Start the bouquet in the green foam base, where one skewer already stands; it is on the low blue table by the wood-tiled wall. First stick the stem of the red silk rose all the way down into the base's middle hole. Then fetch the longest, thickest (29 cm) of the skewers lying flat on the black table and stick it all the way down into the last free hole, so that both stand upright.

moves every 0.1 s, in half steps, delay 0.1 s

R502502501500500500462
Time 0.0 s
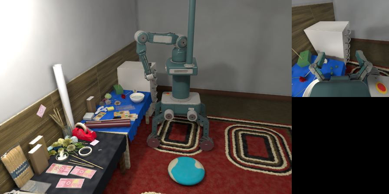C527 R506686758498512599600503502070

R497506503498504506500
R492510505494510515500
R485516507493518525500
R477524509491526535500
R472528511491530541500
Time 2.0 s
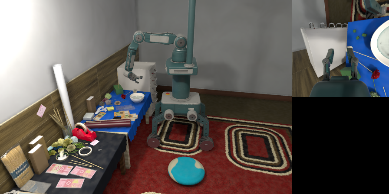C527 R475714767542565563480575436032

R463536514498542540500
R461536513498542538500
R461536513501542537500
R462536511501542537500
R462536511498544538500
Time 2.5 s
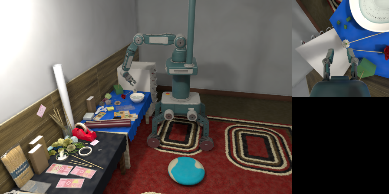C527 R463724771538580547433559455032

R459536512499544536500
R458536514500544534500
R459536512497546535500
R459538512497546535500
R456538513498546533500
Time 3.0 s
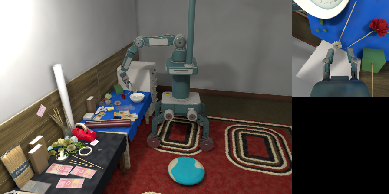C527 R451734774527591532405531492032

R458538514498546533500
R456536513496548533500
R462532511496542528500
R473524509498530523500
R483514504499518515500
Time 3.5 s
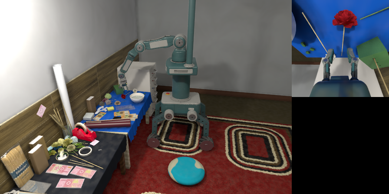C527 R440743777511597521406504533032

hold
R500502500
hold
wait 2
R504514501500500500486
R507530505
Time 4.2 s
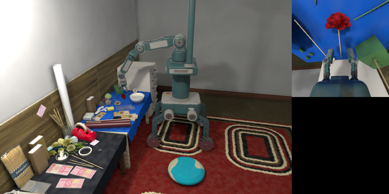C527 R439744778508598520407500538032

R508542507500498500500
R508546507
R506542507500498500500
R504534506
R502524505
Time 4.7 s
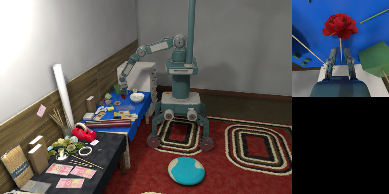C527 R440755779508598520407500536018

R503516503
R501508503
hold
hold
R500500500500500500482
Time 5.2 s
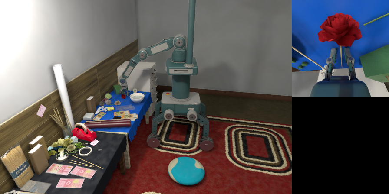C527 R441758780508598520407500536018

hold
hold
hold
hold
hold
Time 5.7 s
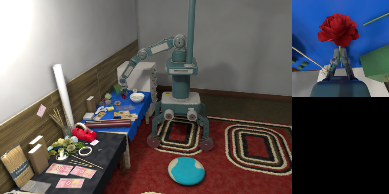C527 R440758780508598520407500536002

hold
hold
R500482500
R500460500
R497438503497502501500
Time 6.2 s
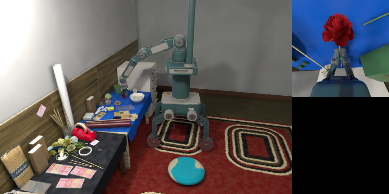C527 R441757780508598520407500536001

R494422504493506502500
R487408506483514504500
R481404506474520505500
R476414508469520508500
R475428510468520511500
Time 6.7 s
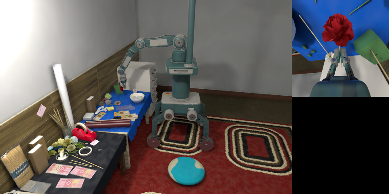C527 R437734781506599509411501545001

R480440514467520513500
R483444517468518516500
R487446518470518516500
R490450520470518516500
R491454522469518518500
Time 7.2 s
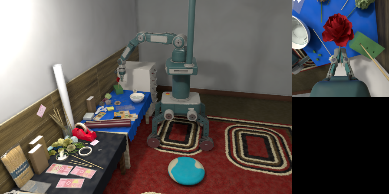C527 R432717785492598480420506559001

R493458523471518519500
R495462524474520522500
R496466526474520522500
R498472529476520523500
R499476530478520524500
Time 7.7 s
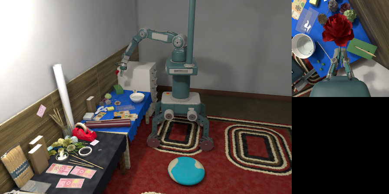C527 R430705792466584458431509572001

R501480530480522524500
R499484530481522527500
R499488532483524528500
R501492530484526526500
R502494529486526525500
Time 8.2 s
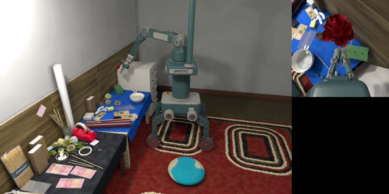C527 R429700800441567454445508583001

R501496526490526526500
R495498518493528525500
R490500509494530526500
R486504510498530523500
R480514514501530520500
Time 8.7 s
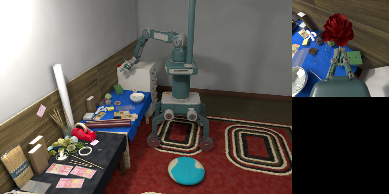C527 R428699806417546468466506594001

R463536514502526516500
R451554511504520512500
R457554507503512508500
R469540503503506503500
R483520500
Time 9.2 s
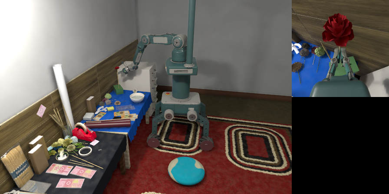C527 R418709810407534486486500599001

hold
R500502500
hold
hold
R502506501
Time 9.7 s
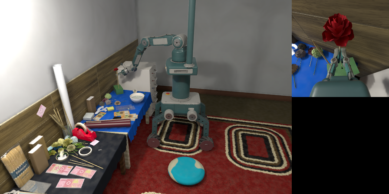C527 R416712810407534487487500599001

R501514503
R502516501
R503516499
R500514500
R500516500
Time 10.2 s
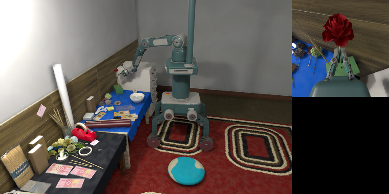C527 R416715810407534487486500599001

R503520499
R503526499
R501534498
R501536498
R503536499
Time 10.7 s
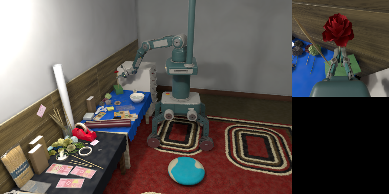C527 R416720810407534487486500599001

R502534501
R500528500
R501522498
R503514499
hold
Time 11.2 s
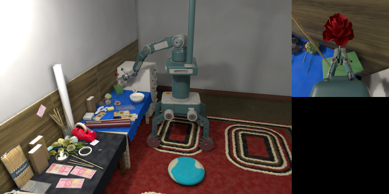C527 R416727810407534487486500599001

hold
R501512496
R501510496500500500510
R501504498500500500508
R502494501
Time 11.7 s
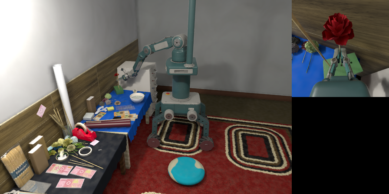C527 R416728810407535488487500599005

R511488504
R526492506
R543492506
R555486506501500498500
R566478501502500490500
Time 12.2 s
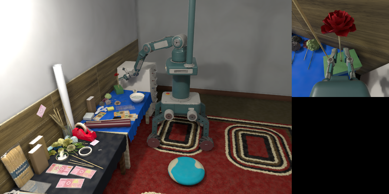C527 R422726811407534488487500599014

R574466496503500482500
R581458495503500475500
R580456492502498473500
R565462493502498477500
R545474494502500484500
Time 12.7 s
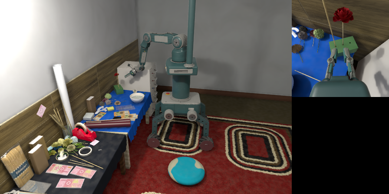C527 R444715811415552489487500599014

R525488497502500490500
hold
hold
R501500498
hold
B496501500
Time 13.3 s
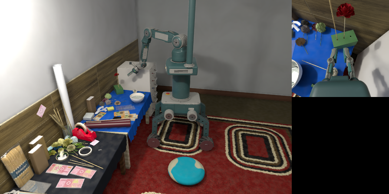C527 R448713810419557489487500599014

B490502499
B482503498
B474504497
B467505496
B461506495
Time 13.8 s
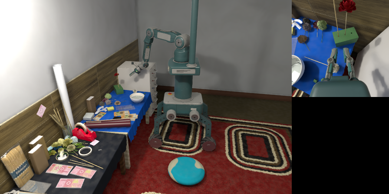C527 R456713809419557489487500599014

B455507494
B450508494
B445509493
B441509493
B437510492
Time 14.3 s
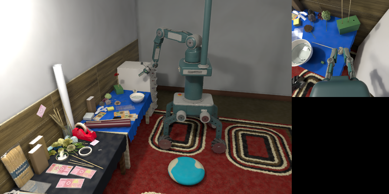C527 R482713804418557491489500599014

B434510492
B432511492
B432511492
B431511491
B431511491
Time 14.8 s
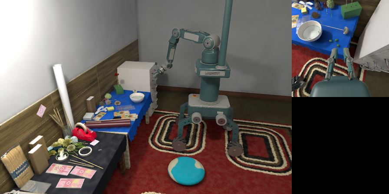C527 R520713796418557494492500600014

B432511492
B435511492
B437510492
B441509493
B445509494
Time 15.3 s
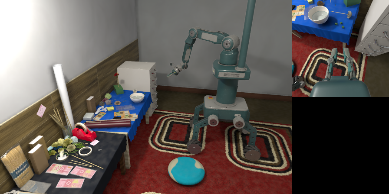C527 R558713787418557497496500600014

B450508494
B456507494
R500500500 B462506495
B468505496
B474504497
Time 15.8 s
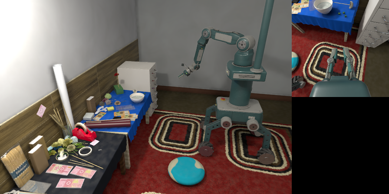C527 R585713779418557498498500600014

B482503498
B489502499
B495501499
B494506500
B486515500
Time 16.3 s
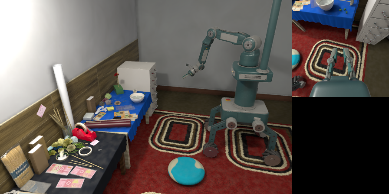C527 R594713776418557499499500600014

R501500496500500500500 B475526500
B467534501
B462540501
B459542501
B457542501
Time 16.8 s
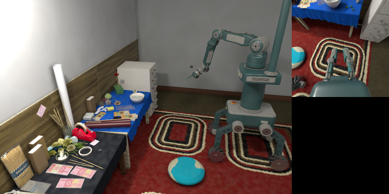C527 R605713756418557499498500600014

B459540501
B464536501
B471530501
B478522501
B487512500
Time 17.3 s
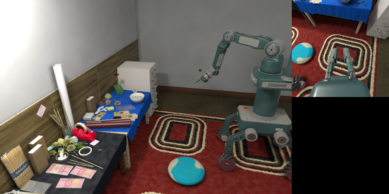C527 R618713732418557499498500600014

B496504500
B501504500
B501509500
B500517500
B500525500
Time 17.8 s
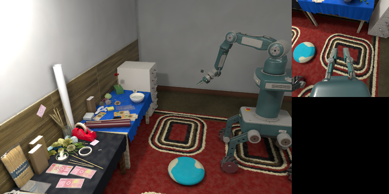C527 R620713727418557498498500600014

B500531500
B500535500
B500539500
B500543499
B500547499
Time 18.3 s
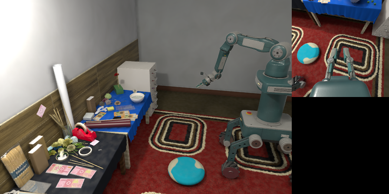C527 R616713710418557498498500600014

B500552500
B500556500
R501500498 B500560500
B500564500
B500566500
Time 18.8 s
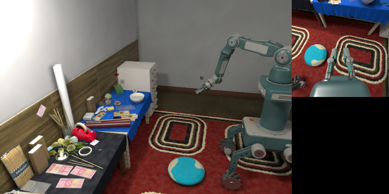C527 R609713682418557498498500600014

B500568499
B500570499
B500571500
B500572500
B500572500
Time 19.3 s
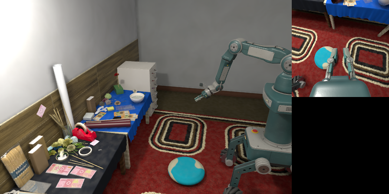C527 R599713645418557499498500600014

B500572500
B500571500
B500569499
B500568499
B500565500
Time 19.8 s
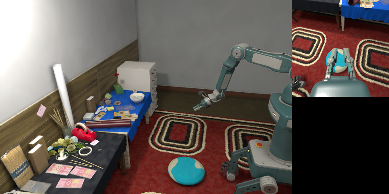C527 R590713606418557499498500600014

B500563500
B500560500
B500556500
B500552500
B500548499
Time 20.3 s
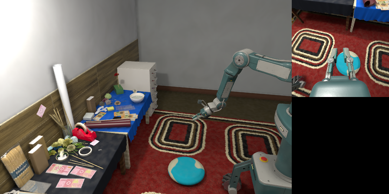C527 R581713573418557499498500600014

B500543499
B500539500
B500533500
B500527500
B500522500
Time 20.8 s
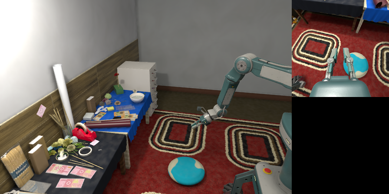C527 R575713551418557499499500600014

B500516500
B500510500
hold
B505505500
B513512500
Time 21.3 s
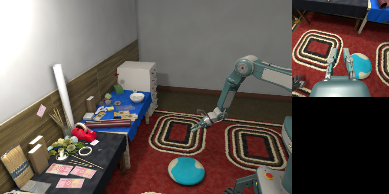C527 R573713543418557499499500600014

B523523500
B532533499
B539539499
B542542499
B543542499
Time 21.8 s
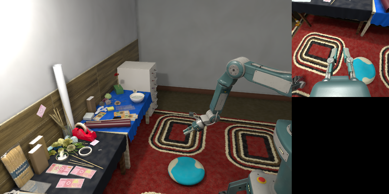C527 R557713534418557499499500600014

B541540499
B537535500
B530528500
B522521500
B513512500
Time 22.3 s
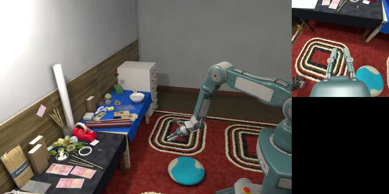C527 R531713519418557499499500600014

B506504500
B506500500
B514499500
B524500500
B533501501
